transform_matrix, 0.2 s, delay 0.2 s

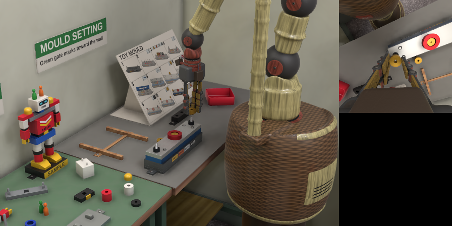R 351 115 143, 0 0 -100, 3 100 0, 33. Base. Camera -1071 1474 1017, 68 -60 -42, -66 -75 0
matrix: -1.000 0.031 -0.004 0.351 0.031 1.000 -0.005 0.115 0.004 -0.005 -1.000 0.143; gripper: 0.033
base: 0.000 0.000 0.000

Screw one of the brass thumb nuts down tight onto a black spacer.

matrix: -1.000 0.022 -0.006 0.351 0.022 1.000 -0.006 0.115 0.005 -0.006 -1.000 0.142; gripper: 0.023
base: 0.000 0.000 -0.001
